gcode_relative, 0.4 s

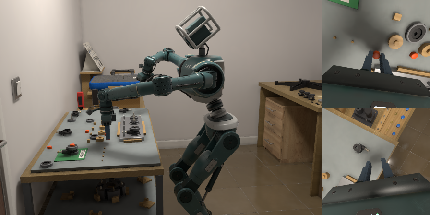R 365 -317 174, 26 -32 -91, -76 -64 0, 30. L 563 277 54, 0 0 -100, 1 -100 0, 21. Base. Camera 448 1873 585, -9 -97 -24, -99 10 -2

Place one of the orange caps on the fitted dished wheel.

T2 G91 G1 X-43.2 Y-20.7 Z53.3 A0.0 B0.0 C0.0 S0.0
